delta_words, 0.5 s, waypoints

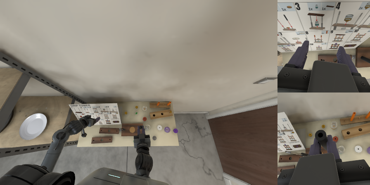R 14 678 33, -5 64 76, 100 1 6, 19. L -383 814 125, 8 91 42, 98 0 -19, 71. Base. Head 11 66. Camera 1038, 0 91 41, 100 0 0

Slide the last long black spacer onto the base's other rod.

R down 12 tipaway 0 close 19 L right 0 B500500500 E499500
